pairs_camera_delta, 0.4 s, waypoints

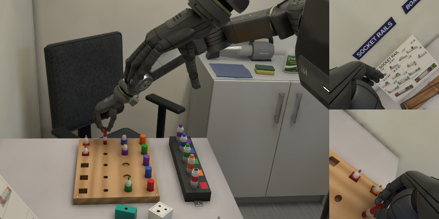R -190 60 1313, -7 90 43, -100 -6 -5, 5, tips 12 30 105, 20 46 106, 5 49 105, -8 34 55, -18 33 49. L -1 -41 622, -7 90 44, 99 1 15, 81, tips 13 10 103, 18 -89 104, 3 -90 105, -11 -90 102, -24 -88 86. Base. Camera 720, 7 -90 -43

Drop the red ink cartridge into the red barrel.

R: position x=+13 y=-50 z=-32 rotation rx=+0.9 ry=-10.0 rz=-5.0 grip=-5 thumb thumb_x=+1 thumb_y=+3 thumb_z=-1 index index_x=+0 index_y=-1 index_z=+0 middle middle_x=+0 middle_y=-2 middle_z=+0 ring ring_x=-1 ring_y=+0 ring_z=-1 little little_x=+0 little_y=+0 little_z=-1 | L: position x=+0 y=+0 z=+0 rotation rx=+0.1 ry=+0.0 rz=+0.0 | base forward=+0 left=+0 turn_left=+0.0
